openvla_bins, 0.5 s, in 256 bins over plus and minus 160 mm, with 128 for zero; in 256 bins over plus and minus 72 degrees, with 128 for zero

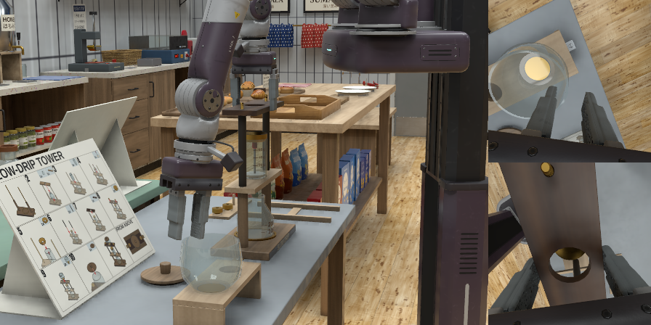R 25 -135 1804, 1 98 20, -96 -5 29, 79. L -97 115 1299, -10 99 10, -79 -2 -62, 34. Base. Camera 527, -1 -98 -18

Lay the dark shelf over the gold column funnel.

128 127 128 128 128 128 250 128 128 128 128 128 128 93 128 128 128
